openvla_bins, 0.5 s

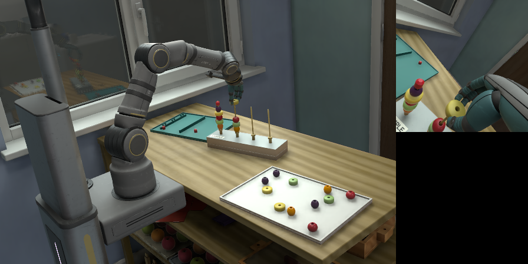R 141 -122 1739, -4 86 50, 53 -41 74, 26, tips 12 19 104, 20 57 105, 6 57 105. Base. Camera 746, -12 -92 -37

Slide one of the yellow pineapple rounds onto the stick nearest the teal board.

130 147 135 128 128 128 35 128 128 128 128 128 128 128 128 128 128 128 128
